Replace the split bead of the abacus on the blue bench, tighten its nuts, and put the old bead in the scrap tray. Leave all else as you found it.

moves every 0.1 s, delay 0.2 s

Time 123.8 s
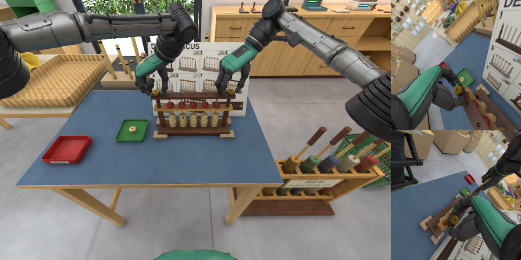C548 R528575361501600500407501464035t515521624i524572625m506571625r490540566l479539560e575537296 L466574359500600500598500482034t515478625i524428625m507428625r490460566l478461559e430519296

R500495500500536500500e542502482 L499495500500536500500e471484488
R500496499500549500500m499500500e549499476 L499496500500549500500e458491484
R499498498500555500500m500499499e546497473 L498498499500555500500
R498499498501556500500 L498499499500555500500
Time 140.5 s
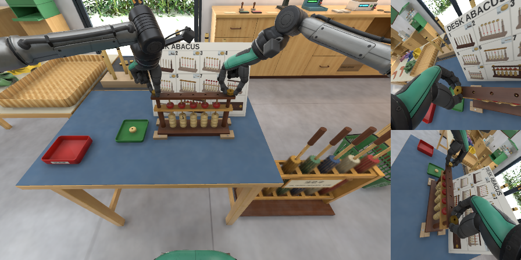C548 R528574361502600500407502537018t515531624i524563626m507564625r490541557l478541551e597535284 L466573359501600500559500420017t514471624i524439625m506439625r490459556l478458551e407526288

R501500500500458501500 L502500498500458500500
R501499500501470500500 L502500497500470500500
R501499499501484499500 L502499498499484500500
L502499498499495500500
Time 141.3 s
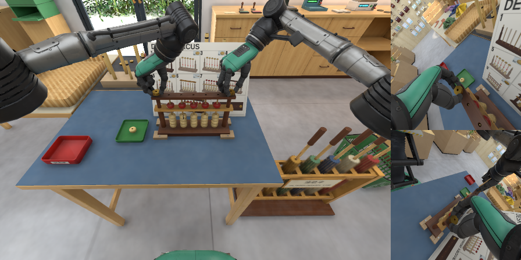C548 R528574361500600501407501463018t515530624i524562625m507564625r490543556l478542551e576536295 L466573359500600501598500482017t515471624i524438626m506438625r490457556l478458551e428528297

Rt500499500i501500500m500501500 L501498500500501500500t500501500i500499500m500499500e501491499
R501498500500501500500i500501500m500501500 Lt500501500i500499500m500499500e499493498
R500499500500505500500t500499500i500502500m500502500 L500499499500505500500t500502500i500499500m500499500e497490498
R500499499500515500500t500498500i500503500m500502500 L500499500500515500500t500503500i500498500m500498500e489486495
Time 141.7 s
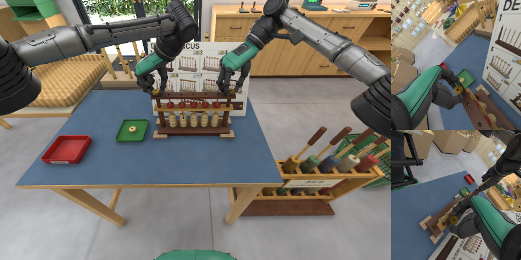C548 R528574361501600501407501464021t515528625i525564626m506565625r490542556l478542550e576536295 L466572359500600501598501481021t515472624i525436626m506436626r490457556l478458551e429525296

R500499499500527500500t500493500i500508500m500507500r500499502l500499501 L500499500500527500500t500507500i499492499m500492499r500501502l500501501
R500499499500541500500m500505500r500497503l500499503e545503478 L499499500499541500500t500505500m500492499r501503503l501503503e466489486
R499500499500551501500t500496500i499504500r500499506l501498506 L499500500499551500500i499495500m500495500r500502506l501502505
R499499499500554501500m500501500l500500504 L498499500500554500500r500501504
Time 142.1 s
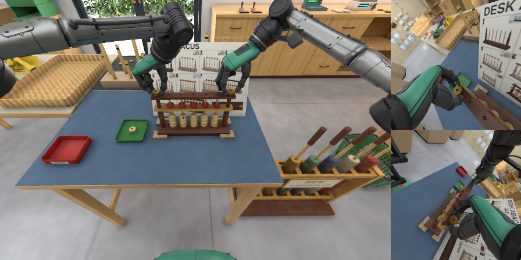C548 R528574361501600501400501491031t515524624i525570626m506570625r490541557l478541551e583537292 L466572359500600501589501455031t515477624i524431625m506431625r490458557l478459552e424520294

R498499499500553501500r500500503l500500502e530489478 L498499499500553499500l500500502
R498499499501551501500r500500502l500500502 L498500500500551499500r500500502l500499503
R498500499501550501500r500500502 L499500500500550499500l500500504
R499500500500551501500r500500502e500495500 L499500500500550499500r500500502l500500502
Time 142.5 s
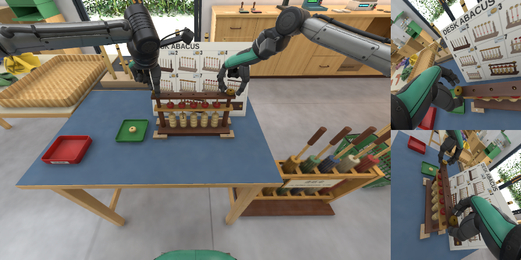C548 R528573361501600500422501562036t515521624i524572626m506572625r490540563l478540556e599535283 L466572359500600500534500406036t514478624i523428626m506428626r490460562l478461556e406520287

R500499501500552500500r500500502l500500502 L499499501500551499500r500500502l501500501
R499500501500552500500r500500502 L499499501500551499500r500500502
R499499501500551499500 L499499501501550499500r500500502
R500499501500551499500l501499501 L499499501500549499500
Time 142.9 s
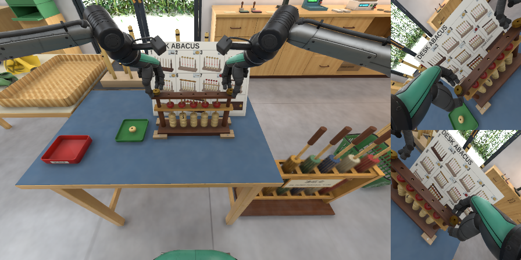C548 R527573361500600500483500599036t515521624i524572626m506572625r490540565l478540558e600532282 L466572359499600499462499407036t514478624i523428626m506428626r490460564l479461559e394525279

R500500501499551499500e461489521 L499500501500550499500e513513514
R500501501499552499500 L500500501499552499500
R500500501499554499500e452492519 L501500501500554499500
R499501500498555499500e447487516 L501500499499554499500
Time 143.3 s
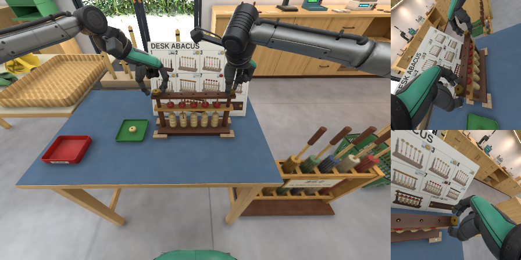C548 R527573361499600501553500585036t515521624i524572626m506572625r490540566l479539560e588529290 L466572359499600500411499455036t514478624i523428626m506428626r490460566l479461559e395531281

R500499500499546499500e454482510 L501499499500546499500
R500498499499534499500e464484505 L501499499500534500500
R500498498499519499500 L501499498500518501500
L501499498499507501500
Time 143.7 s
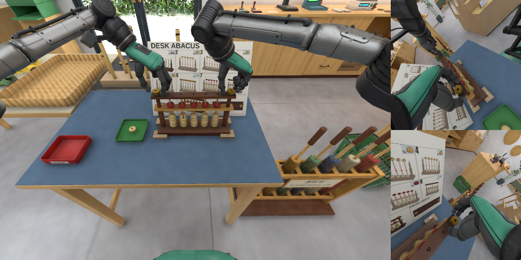C548 R527573361500600501595500531036t515521624i524572626m506572625r490540566l479539560e569524296 L466572359501600500403501523036t514478624i523428626m506428626r490460566l479461559e411534291

R500500499
hold
Rt500503500i500495500m500497500 Lt501498501i500504500m500503500
R500501500t500505500i500493500m500495500 L499501501500499500500t501496501i500506500m500506500
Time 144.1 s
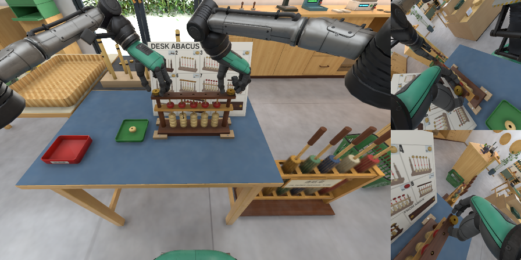C548 R527573361500600500598500521036t515521624i524572626m506572625r490540566l479539560e563522297 L466572359500600499406501534036t514478624i523428626m506428626r490460566l479461559e417533294

R500501500500499500500t500505500i500493500m500495500 L499501501t500496500i500506500
Rt500505500i500493500m500494500 L499501501500499500500t500494500i500506500m500506500
R500500499500499500500t500505500i500493500m500494500 L500500500500498500500t500495500i500506500m500506500
R500500499500499500500t500505500i500497499m500500499 Lt500495500i500501500m500506500
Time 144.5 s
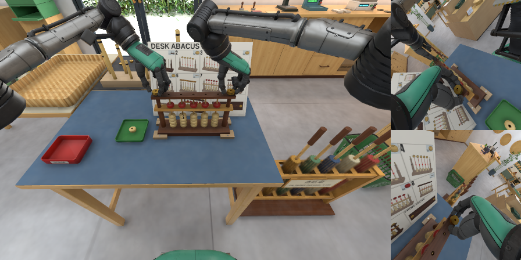C548 R527573361500600500598500522025t515526624i524565626m506567626r490540566l479539560e563522297 L466572359500600499406501533026t515475625i523433626m506433626r490460566l479461559e417533294

R499500499500497500500t500501500i499496499m500498499 L499500500500497500500t500495499i500500499m500500499
R499500500500488500500t501507498i499494498m500495498r500500499l500500499 L498501501500488501500t500494498i499506498m500503498
R500500500500476500500t501513496i498490497m500491497r500500497l500500497 L498500501500476501500t501490497i499510498m500507497r500500497l500500497
R500499499500462501500t501517494i498489496m499490496l501500497 L499500500501462500500t501489497i499511498m500508497
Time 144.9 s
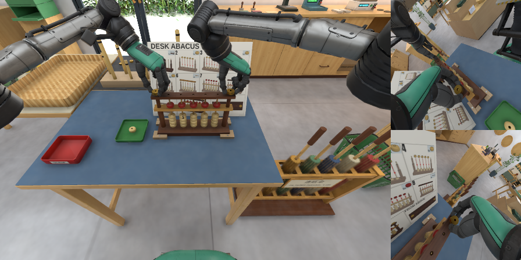C548 R527574361500600500597500525020t515529625i524562626m506566625r490540566l479539560e564522297 L466572359500600499404501529020t515470625i524434626m506435626r490460566l479461559e416534293

R500499498500452501500i498490497m499492497r500500497 L499500500501452500500t502486496i498511497m500509497r500500497
R500499498500447501500m500492497r500500497l501501497 L498500500501447500500t502484495i498511496r500500497l501499498
R500499498500446500500t500517495r500500497 L498499500500446500500l501499498
R500499499500446500500r500500497l500500498 L499499500500445500500r500500497l500499498
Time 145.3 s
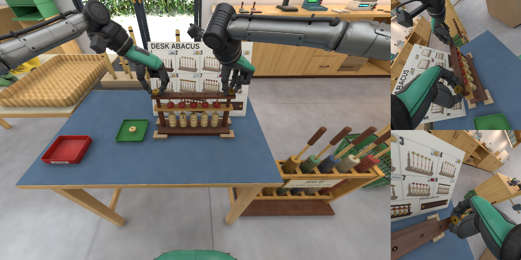C548 R527574361500600499567500574017t516530624i524561626m506564625r490540563l479539557e577521293 L466572359499600499404499473017t515470624i524436626m506437625r490460562l479460556e402534286

R500499499500446501500t499516495i498489496r500500497l500500498 L500499500500445500500r500500497l500500498
R501499499500445501500 L500500500501446500500
R501499500500445501500 L500500500501446500500r500499498l500499498
R501499500500446501500i499491497r499501498l500501499 L501499500500446500500
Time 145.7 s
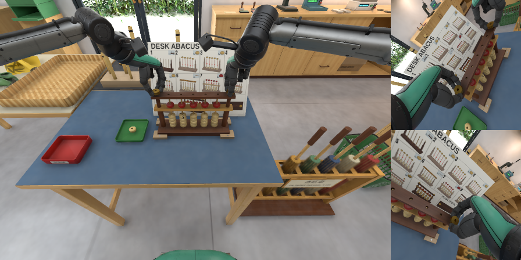C548 R527574361501600499496501600017t516530624i524560626m507564625r491540559l479540553e594524285 L466572359500600498451498413017t515470624i525437625m506438625r490460559l479460553e393530279

R502499501500446501500 L501500500500446500500
R502499501501445501500 L501500500500445501500t503483495r500499499l500500499
R502499502501445501500t500517495r500502499l500501499 L501500500500445501500
R502499502500446501500 L501500500499445500500
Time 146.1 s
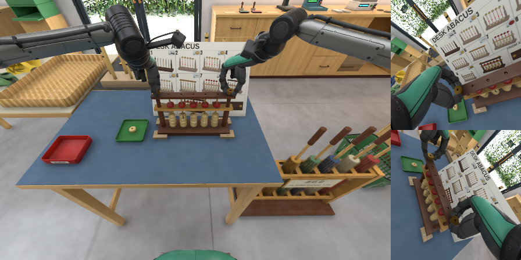C548 R527574361502600500427502568017t515530624i525560625m507564625r490540557l479541552e600531282 L466572359502600500526499403017t514470624i525437625m506438625r490459557l478458552e400526284

R501499501499446501500 L501500499499446500500r499499499
R501500501499449501500 L501500499499450500500
R501500500500458502500 L501500498500459501500
R500500500500471501500 L501500498500471501500
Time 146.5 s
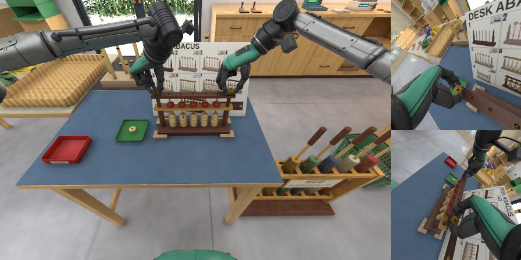C548 R528574361501600501400501498017t515530624i525560625m507564625r490542556l478542551e590536289 L466572359502600501586499449017t515470624i525437625m506438625r490458556l478459551e416526293

R500500500500486500500 L501500498500486500500
hold
R500499500499499500500
hold
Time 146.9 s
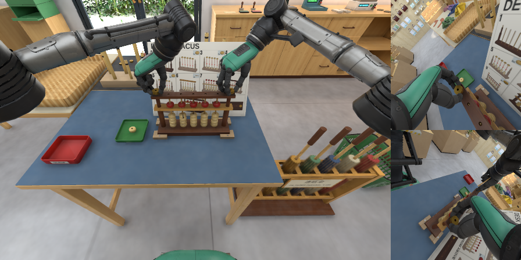C548 R528574361500600502407500464017t515530624i525560625m507564625r490542556l478542551e576536295 L466572359502600501598499482017t515470624i525437625m506438625r490458556l478459551e428528296

hold
R499499500500501500500t500510497i498495498m499495498 Lt502490497i498506498m500504498e500493499
R499498500t500502500i500499500m500499500 L500499500t500498500i500501500m500501500
R499498500500501500500t500499500i500501500m500501500 L500499500500501500500t500501500i500499500m500499500e500492499
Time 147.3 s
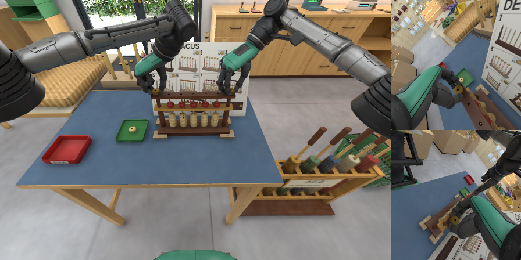C548 R528574361500600501407500464017t515530624i525560625m507564625r490542556l478542551e576536295 L466572359502600501598499481017t515470624i525437625m506438625r490458556l478459551e427528296

R499498500500503500500t500499500i500501500m500501500 L500499500500503500500t500501500i500499500m500499500e498491498
R499499499500513500500t500499500i500502500m500502500 L500499500500512500500t500502500i500498500m500498500e492486496
R500499499499525500500t500499500i500502500m500503500 L500499501500524500500t500502500i500498500m500498500e481485492
R500499499499539500500t500494500i500511500m500507500r500499502l500499501 L499499500500539500500t500507500i500493500m500492500r500501502l500501501
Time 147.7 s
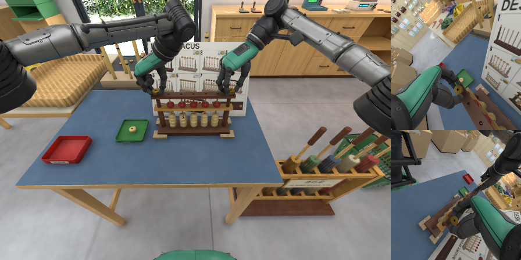C548 R528573361500600502405500467022t515527625i525562626m506565625r490542556l478542551e577536295 L466572359502600501597499478021t515472624i525435626m506436626r490458556l478459551e427524296

R499500499499550500500t500493500i499511499m500505500r500499504l501497503e546498475 L499499500500550500500i499494500r500501504l501503503e457494483
R499500499500554501500t500496500i499506500r500499503l501498505 L498499500500553500500t500504500l501502505
R499499499500553501500i499501500r500499506l500499503 L498499500501553500500m500499500r500501506l501501503
R498499499500551501500t500501500l500500502 L499499500501551500500l500500502
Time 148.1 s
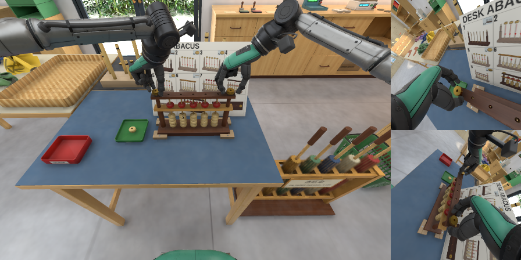C548 R528573361501600500403501526036t515521625i525572625m507572625r490541559l479539553e592537288 L466572359501600500569499427035t515478625i524429626m506428626r490459559l478461553e415520291

R498499500500550501500r500500504l500500502 L499500500501550500500r500501505l500500502
R499500500500550500500r500500502 L499500500500550499500t500499500r500500502
R500500501500552500500r500500502l500500502e492494506 L498500501500551499500r500500502l501500502
R499499501500552500500 L498499501501551499500
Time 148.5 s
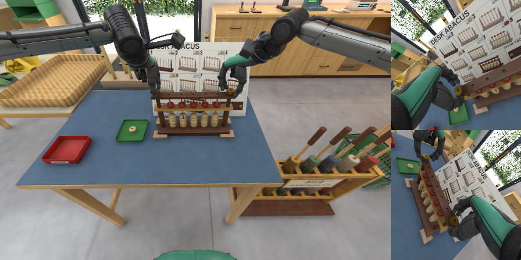C548 R527573361500600500445500584036t515522625i524572626m507572626r490540565l478539557e601532281 L466572359500600500502500400036t515479625i524428626m506428626r490460565l478461557e399523283

R499499501500551499500l501500502 L499499501501550499500l501500502
R500500501500551499500 L499499501500549499500l500500501
R500500501499551499500e462488521 L499499501500550499500e511512512
R501500501499552499500 L500500501500551499500
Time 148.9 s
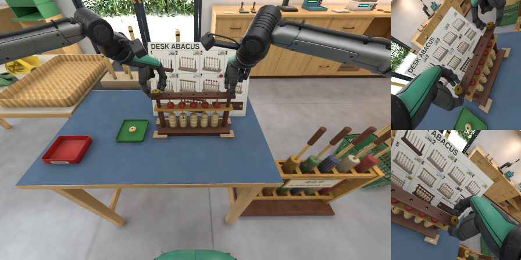C548 R527573361499600500515500599035t515522625i524572626m507572626r490540566l479539559e595530285 L466572359500600500435500424035t515478625i524428626m506428626r490460566l479461559e393529278

R501499501499554498500e450493521 L501500501500553499500
R500500500498555498500e446493518 L501500500499555500500
R499500500498548499500e451488512 L501499499499548500500
R500500499499537499500e462487506 L501499498499537500500
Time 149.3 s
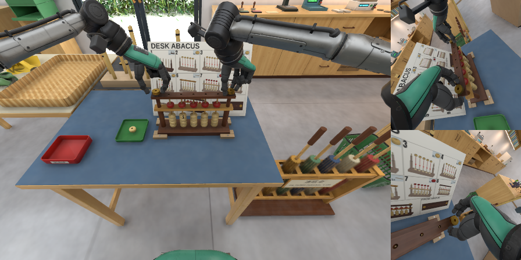C548 R527573361499600501579500562035t515522625i524572626m507572626r490540566l479539560e579527293 L466572359500600500401500488035t515478625i524428626m506428626r490460566l479461559e401533285

R500498499500522499500 L501499498500521500500
hold
R500499499 L500499499500502501500
hold
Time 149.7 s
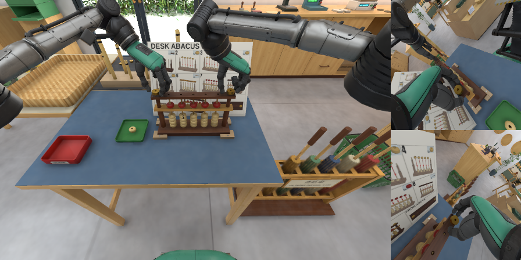C548 R527573362500600500598500521035t515522625i524572626m507572626r490540566l479539560e564523297 L466572359501600500405501533035t515478625i524428626m506428626r490460566l479461559e416533293

hold
Rt500502500i500497500m500498500 Lt500498500i500502500m500503500
R500500499t500506500i500494500m500494500 L499501500500499500500t500495500i500506500m500506500
R500501499i500494500 L499502501t500495500m500506500
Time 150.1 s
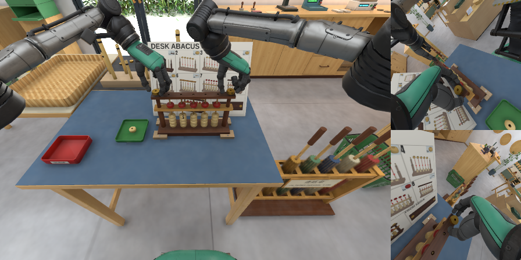C548 R527573362500600500598500521035t515522625i524572626m507572626r490540566l479539560e563523297 L466572359500600500406500533035t515478625i524428626m506428626r490460566l479461559e417533294

R500501500500499500500t500505500i500494500m500494500 L499502501500499500500t500495500i500506500m500506500
Rt500505500i500494500m500499500 L500500500500499500500t500495500m500506500
R500500500500499500500t500505500i500494500 L499500500500498500500t500495500i500501500m500501500
R499500499500498500500t500502500i500499500 L499500500500498500500t500500499i500502500m500502499
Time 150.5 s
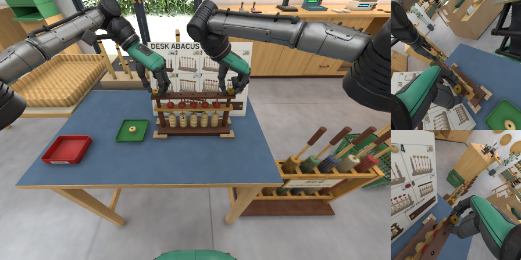C548 R527573362500600500598500522023t515528625i524565626m507566626r490540566l479539560e563523297 L466572359500600500405500532022t515472625i524434626m506435626r490460566l479461559e417534294

R499500499500490500500t500505498i499496498m500495498r500500499 L499500500500490500500t501495498i499505498m500505497r500500499
R499500499500479500500t501511496i498493497m499491497r500500497l500500498 L499500500500479500500t501489496i498509497m499509496r500500497l501499498
R500500499500465500500t501514496i498491497m499490497 L498500500500465501500t502483495i498511497m499510496
R500499499500453501500t500514496r500500497l501500497 L499500500500453501500r500500497l501499497
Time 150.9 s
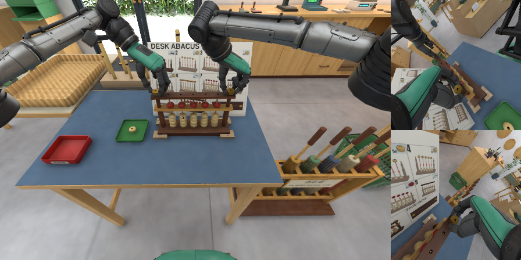C548 R527574361500600500595500532019t516530624i524563626m507566625r490540566l479539559e565523296 L466573359500600499403500522019t515470624i524435625m507436625r490460566l479461559e414534293

R500499498500448501500t499516495i499492498r500500497 L499499500501447500500m500508497r500500497
R500499498500446500500r500500497l501501497 L499499500501446500500r500500497l500500498
R500499499500446500500r500500497 L500500500501446500500r500500497l500500498
R500499499500446501500r500500497l500500498 L500500500501445500500
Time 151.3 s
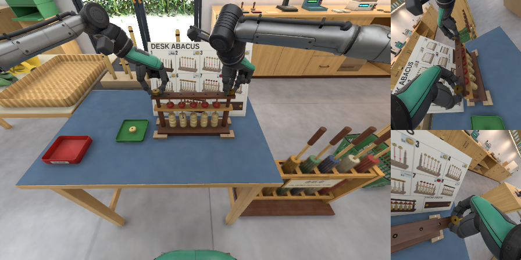C548 R527574361500600500555500583017t517531624i524562625m506564625r490540562l480539556e581522292 L465573359499600499409498458017t515469624i524436626m506437625r490460562l479460556e399534284

R501500499500446501500r500501497l500500498 L500500500500446500500t501484495r500499497l500499498
R501500500500445501500 L500500500500446500500
R501499501500445501500 L501500500501446500500m500507498r500499498l500499498
R501499501500446501500t498515495r499501498l500501499 L501500500501445500500
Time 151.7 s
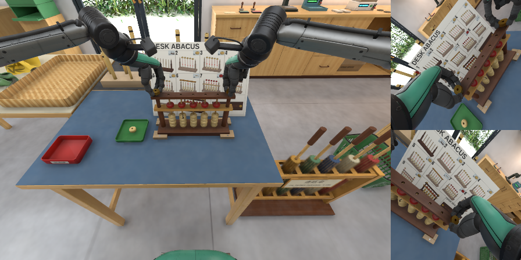C548 R527574361502600499481501598017t516531624i524562625m506565626r491540558l479540553e597526284 L466573359499600498465498406017t515470624i524437626m506438625r490459559l478459553e394529279

R501499501500446501500 L501500501500445500500r500499498l500499498
R501499502500446501500 L501500501500445501500
R501499502500445501500r500502499l500501499 L501500500500445501500
R501500501500445501500 L501500499499445501500t503484495r499498499
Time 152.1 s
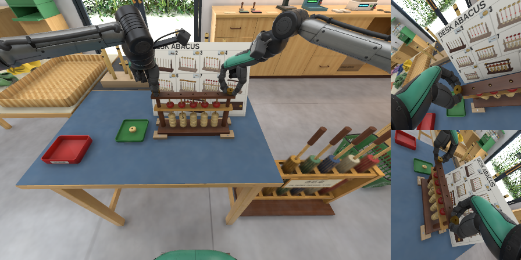C548 R527574361502600500417502556017t516531624i524561625m506565626r490541557l479541552e599533283 L466572359501600500541499409017t514470624i524437625m506437625r490458557l478458551e403526286

R500500500499448501500 L501500498499448500500
R500500500499457501500 L501501498499457500500
R500499500499468501500 L501500498500469500500
R499499500500483500500 L501500498500483500500
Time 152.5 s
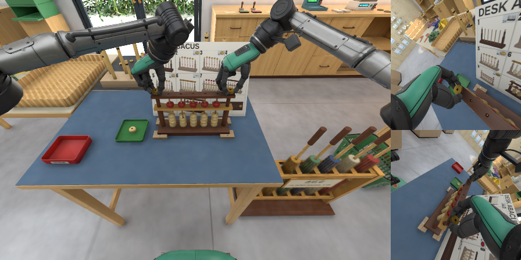C548 R528574361501600502401501485017t516531624i524561625m506564626r490543556l478542551e586537291 L466572359501600501593499462018t514470624i524437626m507437626r490457555l478458550e421527294

R499500500500494500500
Lt503486496i498508497
Lt503484496i498509497m499508497
Lt503484495e500491499
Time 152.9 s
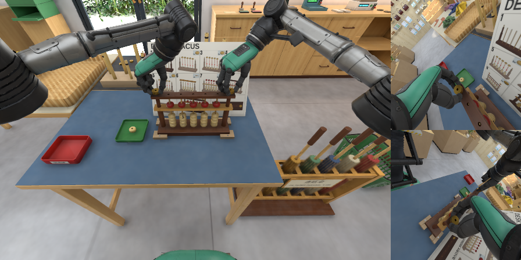C548 R528574361500600502407501464017t516531624i524561625m506564626r490543556l478542551e576536295 L466572359501600501599499483018t514470624i524436626m507437626r489457555l478458550e428528297

Rt498511497i499495499m500494498 Lt502489497i499507498m500506498
R499498500t499503499i500499499m500498499 L500499499499501500500t500497499i500502499m501502499
R498498500499501499500t500499500i500501500m500501500 Lt500501500i500499500m501499500e500495499
Rt500499500i500501500m500501500 L500499500500501500500t500502500i500499500m500499500
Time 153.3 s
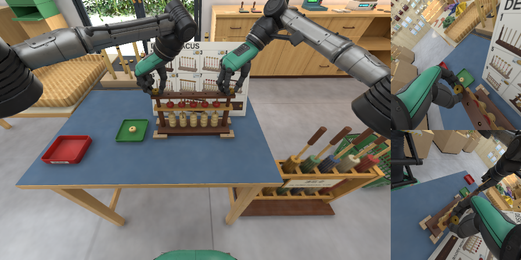C548 R528574361500600502407501464018t516531624i524562626m506565626r490543556l478542551e576536295 L466572359501600501598499482018t515469624i524436626m506437626r489457555l478458550e428526296

R499498500500504500500t500499500i500502500m500502500 L500499500501504500500t500502500i500498500m500498500e497491498
R499499499500514501500t499499500i500502500m500503500 L500499500500513500500t500502500i500498500m500498500e490486495
R500499499500526500500t499495500i500508500m500506500r500499502l500499501 L499498500500525500500t500506500i499495500m500492500r500501502l500501501e480484492
R500499499500540500500t499493500i500508500r500498504l500498504 L499499500500540500500i499495500m500492499r500502504l500501503
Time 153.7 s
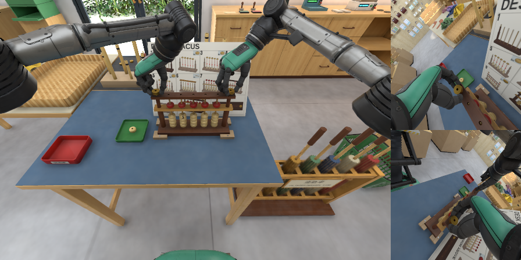C548 R528573361501600502405501468023t516528625i524564626m506566626r490543556l478542551e576536295 L466573359501600501597499477023t515472624i524433626m507435626r489457555l478458550e428524296

R499499499500551500500t499495500r500499503l500499503e546498475 L498500500500551500500m500495499r501503505l501502506
R498499499500554501500r500499506l501499505 L499500500500554500500m500499500r500501506l501501504
R498499499500553501500m501500500 L499499500500553500500m500501500r500500504
R499500499500551501500r500500504l501499504 L499499500500551499500r500499503l500500502
